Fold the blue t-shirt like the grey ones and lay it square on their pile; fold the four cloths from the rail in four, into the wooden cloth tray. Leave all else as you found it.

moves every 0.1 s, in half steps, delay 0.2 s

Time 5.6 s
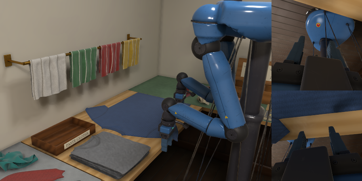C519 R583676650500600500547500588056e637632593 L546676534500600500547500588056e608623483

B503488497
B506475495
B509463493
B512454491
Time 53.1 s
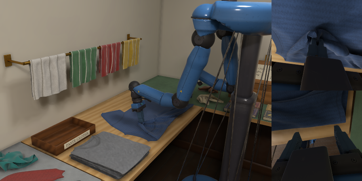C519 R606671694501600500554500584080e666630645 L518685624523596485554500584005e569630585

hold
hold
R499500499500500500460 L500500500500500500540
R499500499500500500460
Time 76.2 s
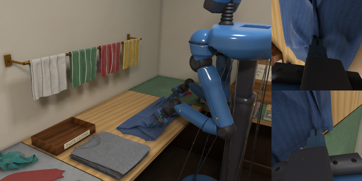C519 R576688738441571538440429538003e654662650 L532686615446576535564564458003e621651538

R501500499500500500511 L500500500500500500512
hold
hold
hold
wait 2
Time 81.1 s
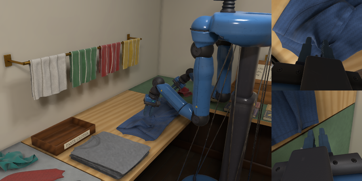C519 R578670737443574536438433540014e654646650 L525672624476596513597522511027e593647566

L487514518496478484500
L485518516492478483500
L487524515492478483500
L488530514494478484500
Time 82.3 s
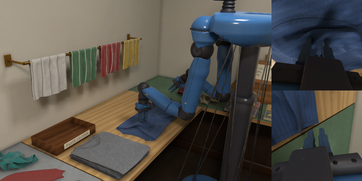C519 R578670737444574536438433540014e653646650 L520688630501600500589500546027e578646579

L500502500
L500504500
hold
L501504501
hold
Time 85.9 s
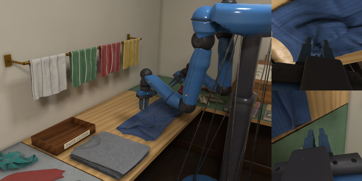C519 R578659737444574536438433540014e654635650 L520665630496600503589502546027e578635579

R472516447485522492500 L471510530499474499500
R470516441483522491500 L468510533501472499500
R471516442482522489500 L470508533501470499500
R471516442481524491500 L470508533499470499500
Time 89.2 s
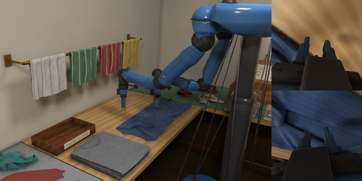C519 R544676670501600500496500600034e622632663 L486676667500600500496500600035e544612612

L503498503 B496495462
B495493451
B493491441
B492490434
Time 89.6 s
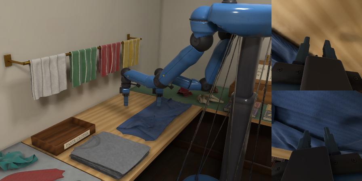C519 R551676677501600500503500600034e628632665 L493676678500600500503500600035e547612620

B492490429
B492490427
B492490426
B492491429
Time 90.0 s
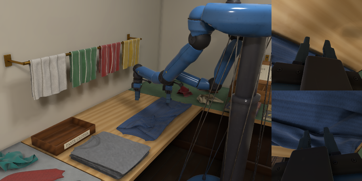C519 R572676694501600500523500597034e645632666 L515676707500600500523500597035e556612638

B492491434
B493492441
B495493451
B496495462
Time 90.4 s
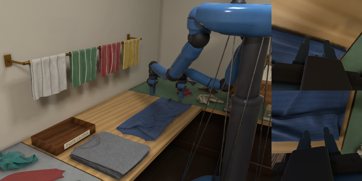C519 R598676707500600499543500590034e663632664 L546676732500600499543501590035e571612656

B498496474
B499498488
hold
hold
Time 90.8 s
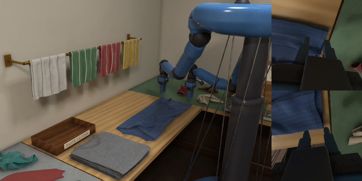C519 R614676711500600500554500584034e673632661 L565676742499600500554501584035e580612664

hold
hold
hold
R497508500 L503508500
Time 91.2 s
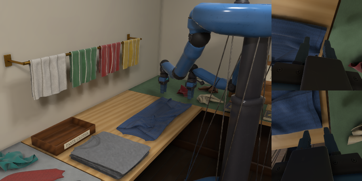C519 R614676712500600500554500584034e674632661 L565676743500600500554500584035e581612664

R492520500 L504520499
R487530501 L507530499
R486538499 L507538499
R492542500 L506542497
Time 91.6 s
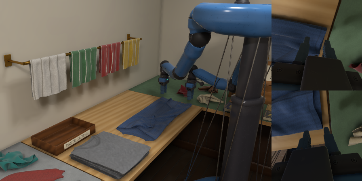C519 R613678712500600500554500584034e673632661 L566678743500600500554500584035e581612665

R497540500501500501500 L504540499
R500534500 L503532500
R501524499 L500522500
R499512499 L500512500
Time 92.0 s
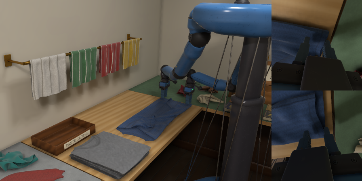C519 R611687712500600500554500584034e673632661 L567687742500600499554501584035e581611666

hold
hold
hold
hold
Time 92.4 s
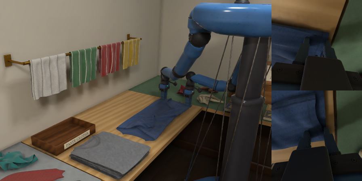C519 R611691712500600500554500584034e673632661 L567690742500600500554500584035e581610667

hold
L500502500
R500504500 L500504500
L500504500
R500504500 L500504500
R500506500 L500504500
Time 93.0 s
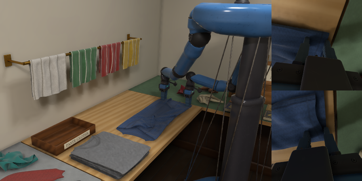C519 R611691712500600500554500584034e673632661 L567691742500600500554500584035e581610667

L500506500
hold
R500506500
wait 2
R500508500
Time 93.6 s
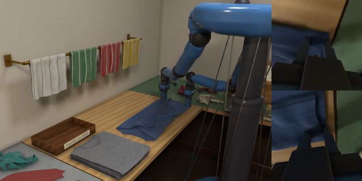C519 R611691712500600500554500584034e673632661 L567691742500600500554500584035e581610667

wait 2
R500506500500500500490 L499506499500500500490
R500506500500500500490 L499506499500500500490
R500508500499500499490 L500504500499500499490
R500508500499500499490 L500506500
R503506500500500500490 L499506499500500500490
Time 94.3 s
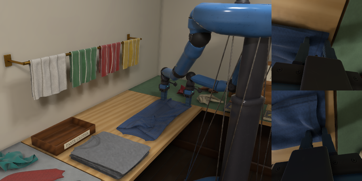C519 R611691712500600500554500584024e673632661 L567691742500600500554500584034e581610667

R503506500500500500490 L499506499500500500490
R501508501500500500490 L499506499500500500490
R501508501500500500490 L499506499497500500490
R500506500499500499493 L500506500497500500492
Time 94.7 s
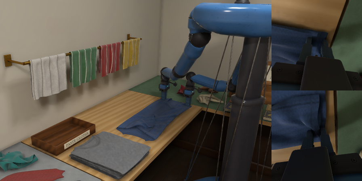C519 R611691712499600500554500584015e673632661 L567691742500600501554500584020e581610667

R500506500499500499495 L500506500500500500492
L500506500500500500492
L500506500500500500493
hold
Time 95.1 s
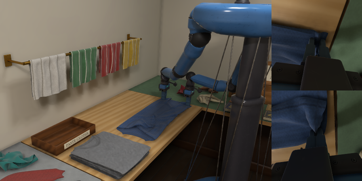C519 R611691712500600500554500584005e673632661 L567691742500600500554500584006e581610667

R503508500
hold
L501508499
hold
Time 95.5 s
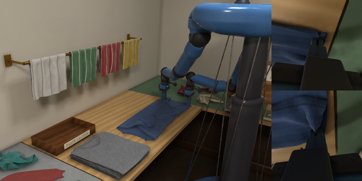C519 R611691712500600500554500584005e673632661 L567691742499600501554500584004e581610667

hold
hold
L499506499
hold
hold
L501508499
hold
hold
hold
hold
hold
L499506499
hold
hold
hold
L501508499
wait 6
L499510499
hold
hold
R500508500 L501508499
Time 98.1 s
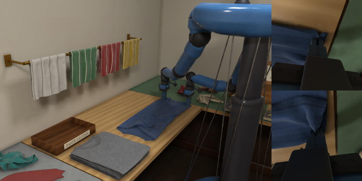C519 R611691712499600500554500584005e673632661 L567691742499600501554500584004e581610667

hold
hold
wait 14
L499502501500500500500
hold
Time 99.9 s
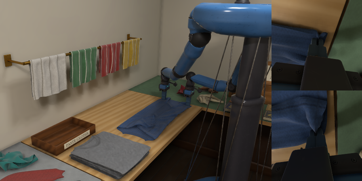C519 R611691712500600500554500584005e673632661 L567691742499600501554500584004e581610667

hold
hold
L499500501
hold
L499502501500500500495
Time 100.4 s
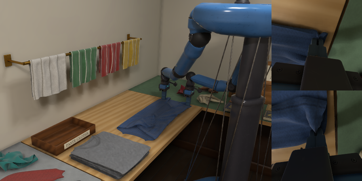C519 R611691712500600500554500584005e673632661 L567691742499600501554500584004e581610667

hold
L500502500500500500537
hold
hold
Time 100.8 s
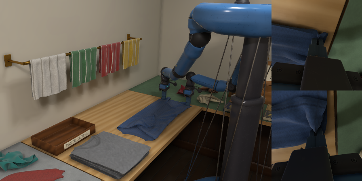C519 R611691712500600500554500584005e673632661 L567691743499600501554500584003e581610667

hold
hold
hold
hold
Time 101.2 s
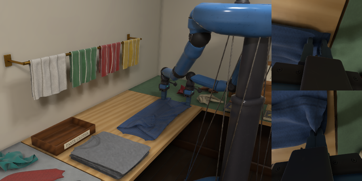C519 R611691712500600500554500584005e673632661 L567691742499600501554500584027e581610666

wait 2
L500498500
L500494500499502501500
L499488501497502503500
L496482504498500507500
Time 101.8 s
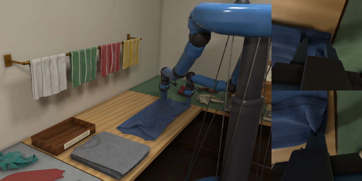C519 R611691712500600500554500584005e673632661 L567690742499600501554500584040e581611666

L492486512501500513500
L489496521501502518500
L492506518499500514500
L497514508501500507500
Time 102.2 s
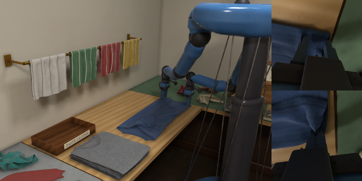C519 R611691712500600500554500584005e673632661 L566688743494600500555504584040e582610667

L499518501
L500516500500500500500
L500510503
hold
